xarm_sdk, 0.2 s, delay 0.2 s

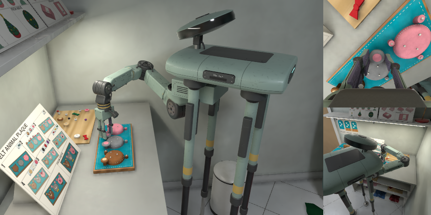R 532 218 61, 0 -1 -100, -6 -100 1, 41. Base. Camera -307 1060 752, 47 -77 -43, -85 -52 1
arm.set_servo_cartesian([531.6, 218.0, 60.7, 179.7, 0.0, -3.7])
arm.set_gripper_position(290)
base.move(0.0, 0.0, 0.0)

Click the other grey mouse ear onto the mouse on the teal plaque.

arm.set_servo_cartesian([531.6, 218.0, 60.7, 180.0, 0.1, -3.7])
arm.set_gripper_position(398)
